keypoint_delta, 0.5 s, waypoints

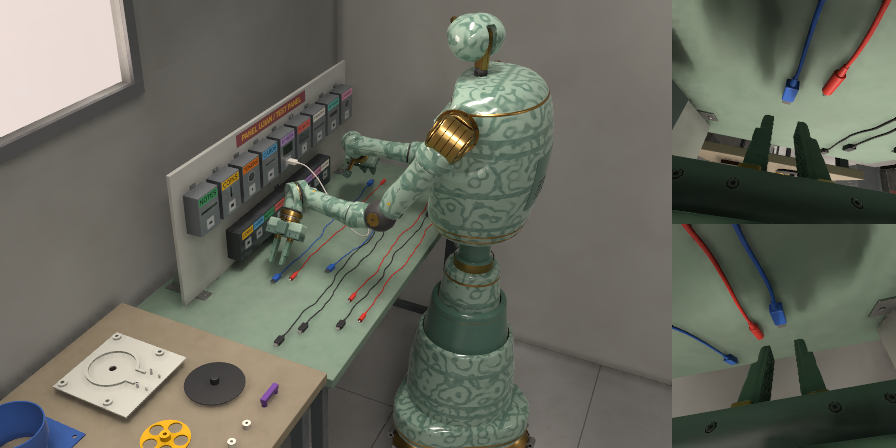R 124 1224 2444, 29 76 58, -90 1 44, 24. L -172 1225 1846, -29 77 -57, 90 1 -44, 24. Base. Camera 1290, 0 51 86, 100 0 0

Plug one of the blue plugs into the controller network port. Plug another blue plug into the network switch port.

R504548505500501500500500500 L498548495 B500500500
